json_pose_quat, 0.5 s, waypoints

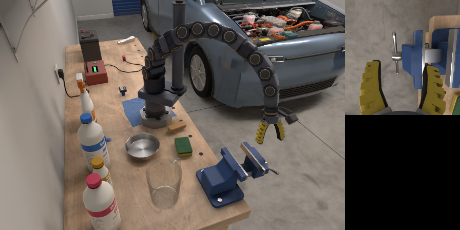R 137 535 203, 24 24 -94, 61 -79 -5, 58. Camera 820 480 765, -71 -33 -62, -43 90 1
{"arm": {"position": [0.137, 0.535, 0.203], "rotation": [0.076, -0.934, -0.313, -0.154], "gripper": 0.058}}

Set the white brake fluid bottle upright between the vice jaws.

{"arm": {"position": [0.237, 0.392, 0.219], "rotation": [0.049, -0.993, -0.032, -0.100], "gripper": 0.056}}
